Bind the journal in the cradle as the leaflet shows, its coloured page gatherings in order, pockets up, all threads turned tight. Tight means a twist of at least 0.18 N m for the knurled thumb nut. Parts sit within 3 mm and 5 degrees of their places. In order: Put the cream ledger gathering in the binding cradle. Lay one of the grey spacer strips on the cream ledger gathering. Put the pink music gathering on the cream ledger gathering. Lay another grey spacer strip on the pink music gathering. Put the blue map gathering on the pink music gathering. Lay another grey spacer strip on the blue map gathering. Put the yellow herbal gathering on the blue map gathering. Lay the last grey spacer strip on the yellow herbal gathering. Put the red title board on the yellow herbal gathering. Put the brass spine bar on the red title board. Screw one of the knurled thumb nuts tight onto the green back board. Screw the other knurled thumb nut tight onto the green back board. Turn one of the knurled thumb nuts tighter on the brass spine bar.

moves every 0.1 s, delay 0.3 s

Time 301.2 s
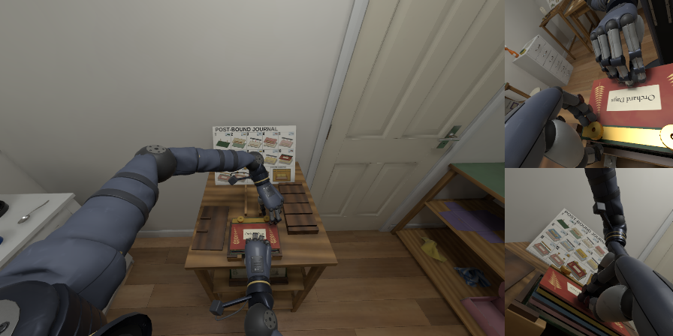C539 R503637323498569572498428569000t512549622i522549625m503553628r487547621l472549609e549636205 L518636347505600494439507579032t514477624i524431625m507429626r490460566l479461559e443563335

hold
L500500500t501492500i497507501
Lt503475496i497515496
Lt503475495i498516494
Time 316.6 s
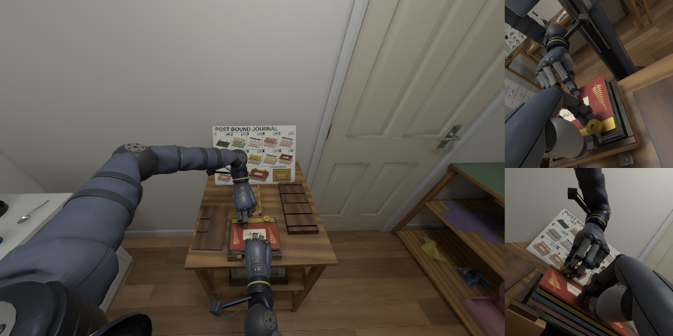C539 R502637322498569572498428569000t512549622i522548625m503553628r487546621l472549609e549635205 L493635347502600493480507598019t517464626i522430626m506429625r490460566l479461559e432560333

L504500496499512500500
hold
hold
hold
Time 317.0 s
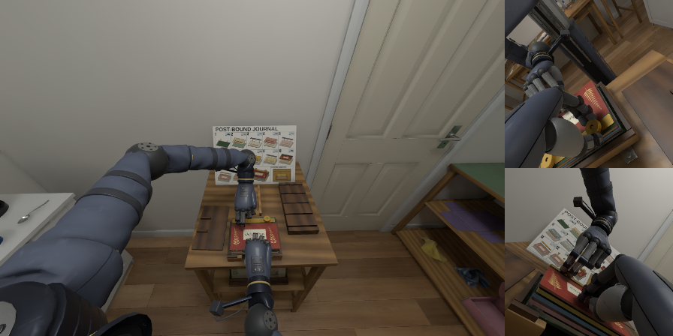C539 R503637322498569572498428569000t512549622i522548625m503553628r487546621l472549609e549635205 L493635347500600492505508600019t518463626i523430626m506429625r490460566l479461559e439560335

L501500496500509500500
L501500496500517500500
L501500496499520500500
L501500496499519500500
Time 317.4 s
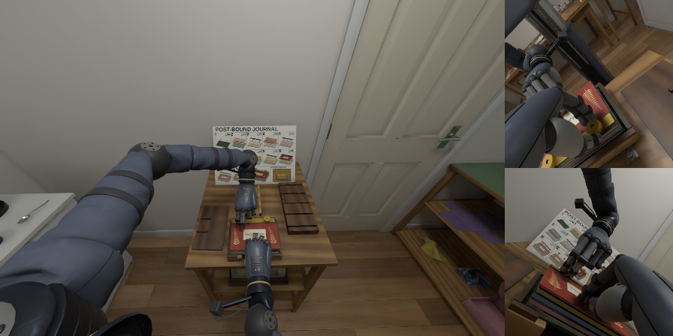C539 R503637323498569572498428569000t512549622i522548625m503553628r487546621l472549609e549635205 L493636347500600492508508599019t518463625i523430626m506429625r490460566l479461559e440560335

L500500496499512500500e508498501
L500500497e503497500
Le502497500
hold
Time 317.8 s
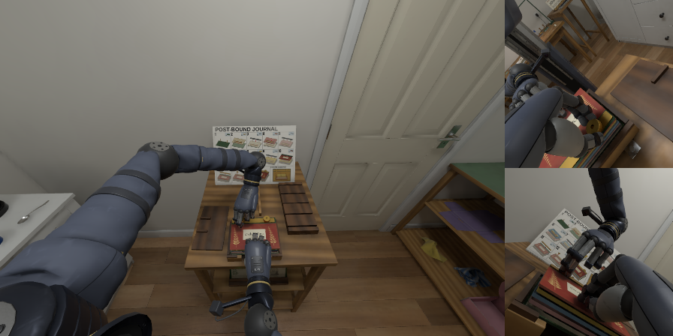C539 R502637323498569572498428569000t512549622i522548625m503553628r487546621l472549609e549635205 L494635347498600493534507594019t521463626i522430626m506429625r490460566l479461559e445560335

hold
L501500495t500475490i498515496
L500500495t500491498i499505499
L500500494t500501500i500499500m500499500
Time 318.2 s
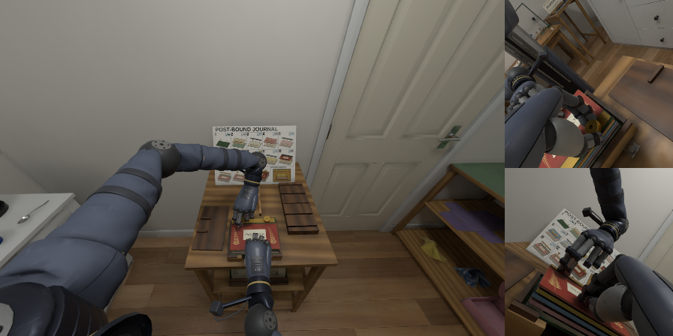C539 R503637322498569572498428569000t512549622i522548625m503553628r487546621l472549609e549635205 L493636347498600493535508593018t520463625i523430626m506429625r490460566l479461559e446559335

L499500494500498500500t500501500i500497500m500497500
L499501496500485500500t499501499i500495500m500496500
L499501499499470500500t499500499i500495500m500495500
L499501500499464500500t496508497m500496500
L498501501500463500500t495508497i500502499m500499500e468499494
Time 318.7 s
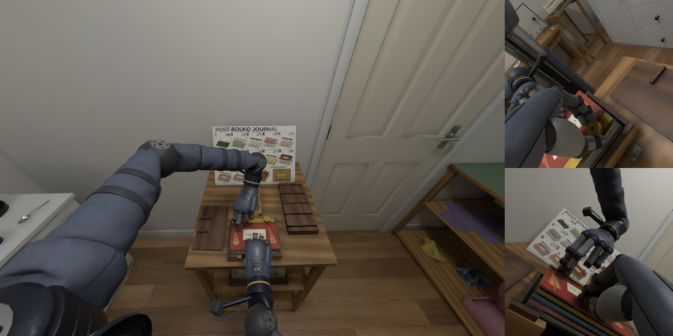C539 R502637323498569572498428569000t512549622i522548625m503553628r487546621l472549609e549635205 L493636346498600493535507594025t521469627i523430626m507428625r490460566l479461559e445559336

L498500501500463500500t495507497i500505499m500503500
L499499501500463500500t497502499m500505500
L499500501500463500500t499498501m500506500e465499489
L499500501500466499500m500505500
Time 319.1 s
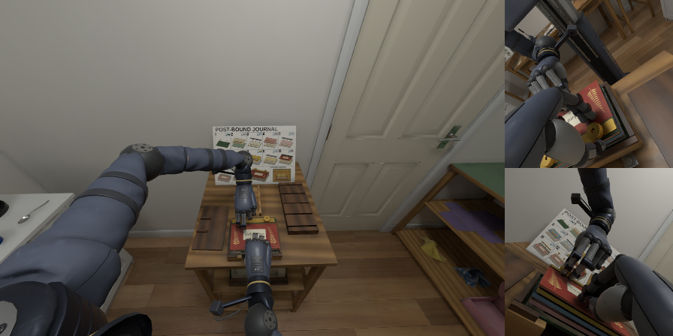C539 R503637323498569572498428569000t512549622i522548625m503553628r487546621l472549609e549635205 L493636346501600492486508599036t518476624i523426626m507423625r490460566l479461559e434560334

L499499501500479499500
hold
hold
hold
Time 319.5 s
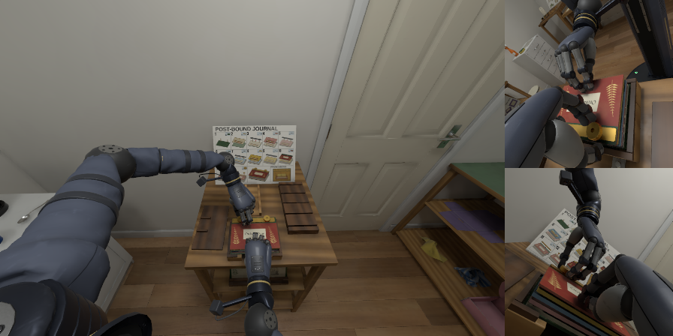C539 R503637323498569572498428569000t512549622i522548625m503553628r487547621l472549609e549635205 L493635346505600494437508577033t515477624i523430625m507429625r490460566l479461559e419559329

L500501501
L499501502
hold
hold
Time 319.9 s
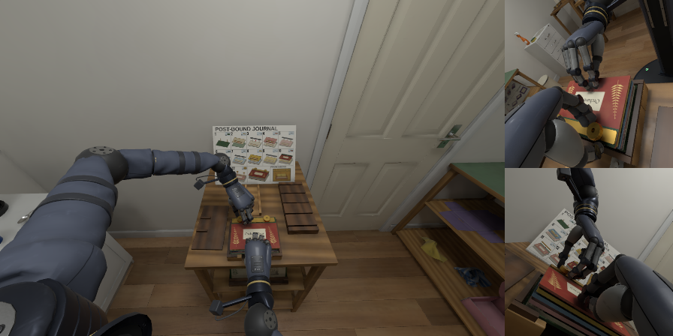C539 R502637323498569572499428569000t512549622i522548625m503553628r487546621l472549609e549635205 L492635347506600495432508573031t515476625i523430625m507431625r490460566l479461559e417559328

hold
Lt501486500i499508501
Lt503475496i498516495
Lt503476495i498516495
Lt505469490i498516495
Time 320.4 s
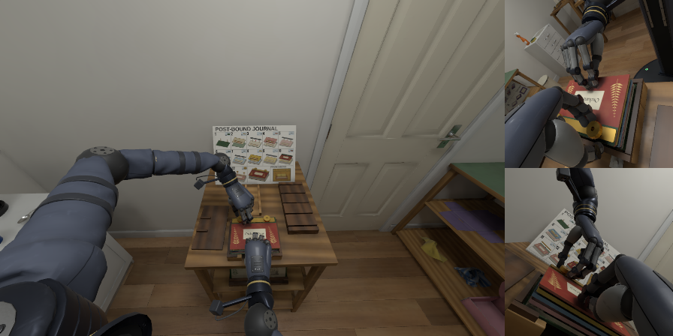C539 R503637323498569572499428569000t512549622i522548625m503553628r487546621l472549609e549635205 L492635347506600495432508573031t515476625i523430625m507431625r490460566l479461559e417559328

Lt506466486i499516495
Lt506465485
Lt507465484
Lt507465483
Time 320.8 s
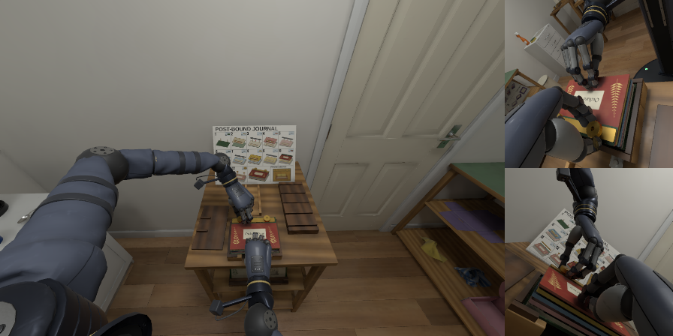C539 R503637323498569572499428569000t512549622i522548625m503553628r487546621l472549609e549635205 L492635347506600495432508573020t515466625i522433625m507431625r490460566l479461559e417559328

Li498519494
hold
hold
L502500496499509500500
L502500496499517500500
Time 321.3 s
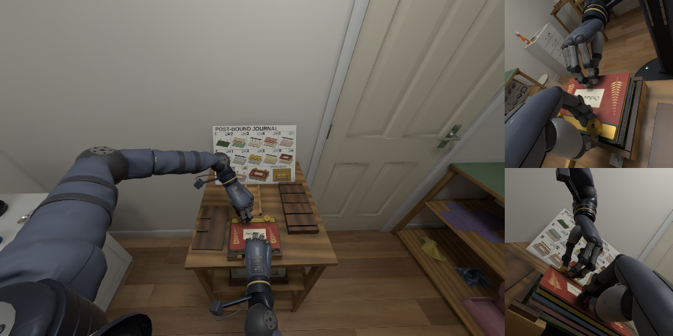C539 R503637323498569572499428569000t512549622i522548625m503553628r487546621l472549609e549635205 L492635348506600495432508573016t512461624i524430626m507431625r490460566l479461559e417559328

L502500496499520500500e520500508
L503500496500519500500e519497507
L502500495500512500500
L501500495499505501500t506467483
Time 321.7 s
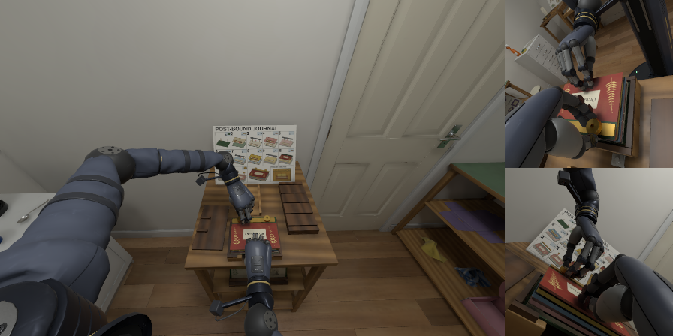C539 R503637322498569572499428569000t512549622i522548625m503553628r487546621l472549609e549635205 L492635348505600494444508582016t512461624i524430626m506431625r490460566l479461559e420560329

hold
hold
L502500496499509500500
L502500496499517500500
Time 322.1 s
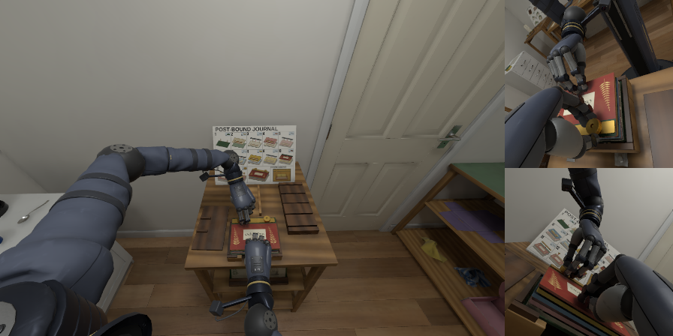C539 R503637322498569572498428569000t512549622i522548625m503553628r487546621l472549609e549635205 L492636348504600493456508589016t514461624i524429626m506431625r490460566l479461559e426560331

L503500496500519500500
L503500496500518500500
L502500496499512500500
hold
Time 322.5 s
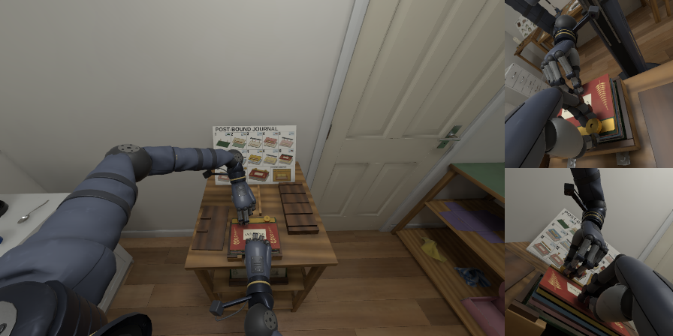C539 R503637322498569572498428569000t512549622i522548625m503553628r487546621l472549609e549635205 L493636348503600493470508595017t515461625i524429626m506431625r490460566l479461559e429560332

Lt509470485
Lt510472486
Rt503499501i499496499m501494497l500501500 Lt508493496i498511497
Rt503491502i500504501m501502498r499508502l498507501 Lt498511506i500499501
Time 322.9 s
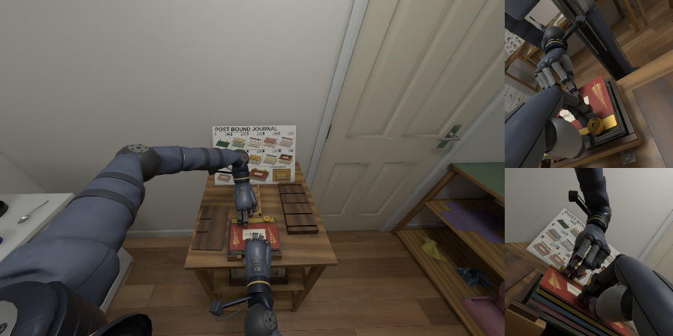C539 R502637323497569572498428569000t512549622i522548625m503553628r487547621l472549609e549635205 L494636347503600492482508598008t509453621i524431626m506431625r490460566l479461559e433561334

Rt503476503i501518502m500516499r498521502l497520502 L500498503t493517507i501493501
R500500500t503466503i501524501m499526500r499531501l500530500 L501496503t494518508i501492501m500498500
R500495500t503465503i500525500m500518499r501521500 L502495503t495518506i500492500m500496500
R500491500t502464502i499517498m501512498r502509499 L502491503t497516505i500494500m500495500
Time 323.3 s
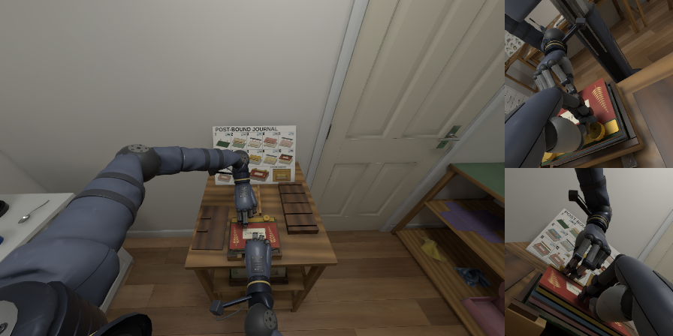C539 R503637323498569572498428569000t512549621i522550626m504555627r487551622l471553610e549635206 L493635347502600492483508598000t514438614i523435625m507430625r490460566l479461559e434561334

R501487500t502465502r501506499l502505499 L500487502500499501500t502532505i500489500m500489500e500490501
R504484499t501468500 L496482500501495501500t504534504i500483500m500482500
R510484499t500475499 L491480498502488501500t505528503i500487500m500486500
R521487499t499489499l500501500 L484484497503478501500t504515501i500496500m500495500
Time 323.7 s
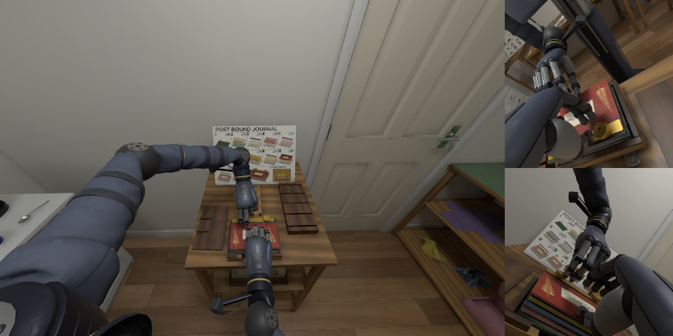C539 R503633323498569572499428569037t516525622i522577626m504577625r487575622l472580610e549635206 L494632347502600492483508598016t508457621i524426625m507426625r490460566l479461559e434560334

R532489499t499509501e512500500 L477488496503471501500i500503500m500503500e452488482
R540493499t499515502e537499500 L474490496503467501500t501503500m500504500e448488476
R543495499t499513501e549496503 L473491495503465502500e449491471
R546495500 L474491496502464502500e452493468
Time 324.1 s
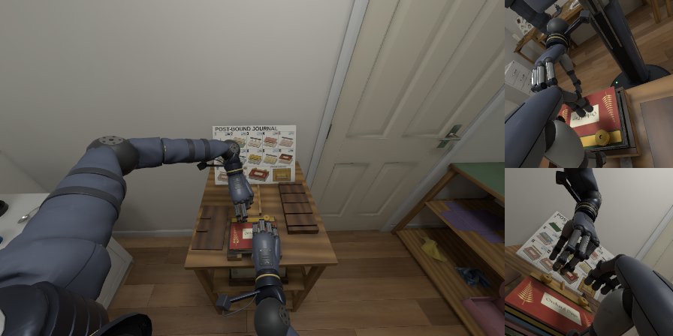C539 R510626323498570572498428570065t516499623i521579625m504579625r487580622l473582609e552636207 L489624347501600496459504591061t514489625i524413626m507412625r490460566l479461559e424554331

R546495499t500503500 L474492496501464501500
R544494499 L472491497500465500500
R543494499 L471491497500465500500
R542495499 L472492496500464500500
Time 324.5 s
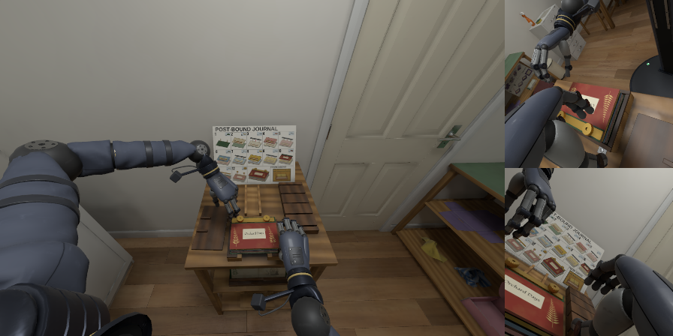C539 R529624322497569572499428569051t515513624i521579625m504579625r487580622l473582610e570635207 L477620345500600500418500557061t514491625i524415626m507415625r490460566l479461559e401550319

R540496499 L474491496500464500500
R530497500e528485495 L475491496500465500500
R519499500 L476492497500468500500
R509499500 L482495498500477500500
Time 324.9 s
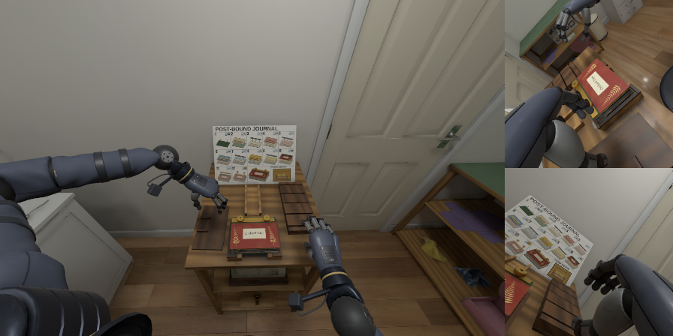C539 R548622322497569572498428569050t515514624i521579625m504579625r487580622l473582610e588630204 L465617344500600501400500506061t514491625i524415626m507415625r490460566l479461559e384551301

R503500500 L488497499499486500500
L495499500499493500500
hold
Lt501500500
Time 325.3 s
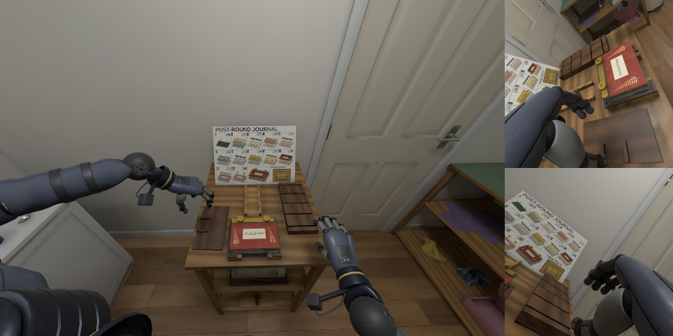C539 R555621322497569572498428569050t515514624i521579625m504579625r487580622l473582610e596626203 L456614343500600501406500465061t514491625i524415626m507415625r490460566l479461559e375555284

L500500500500500500500
hold
hold
hold
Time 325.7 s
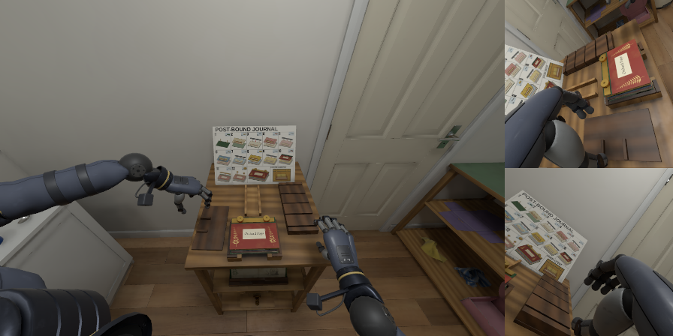C539 R555621322498569572498428569050t515514624i521579625m504579625r487580622l473582610e596626203 L455614342500600500408500461061t515491625i524415626m507415625r490460566l479461559e374556282

hold
R500500500
hold
hold
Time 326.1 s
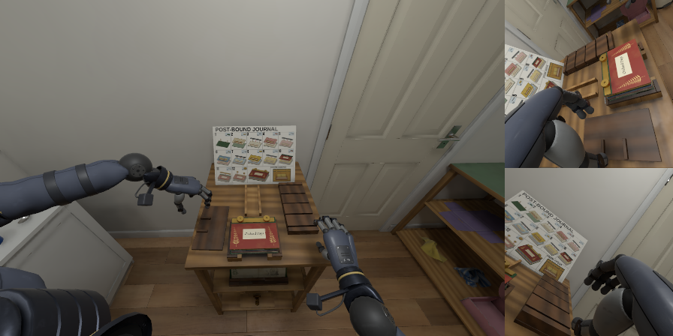C539 R555621322498569572498428569050t515514624i521579625m504579625r487580622l473582610e596626203 L455614342500600500408500461060t515491625i524415626m507415625r490460566l479461559e374556282

hold
hold
hold
hold
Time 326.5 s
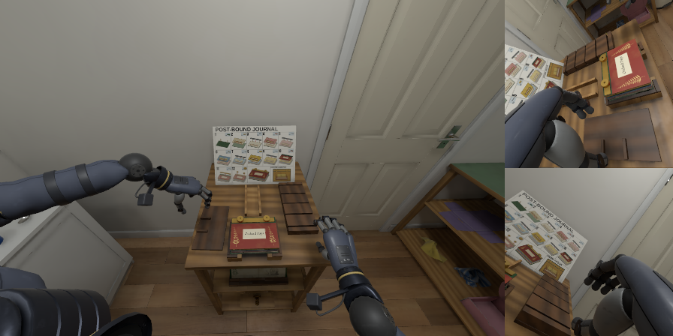C539 R555621322498569572498428569050t515514624i521579625m504579625r487580622l473582610e596626203 L455614342500600500408500461060t515491625i524415626m507415625r490460566l479461559e374556282

done
